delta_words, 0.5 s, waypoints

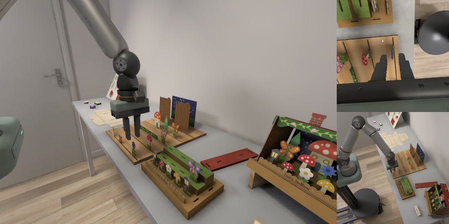R -121 228 471, 0 100 0, -80 0 -60, 22. Base. Camera 315, 0 30 95, 100 1 0

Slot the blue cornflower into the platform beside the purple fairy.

R left 5 down 44 away 4 tipaway 0 B500500500
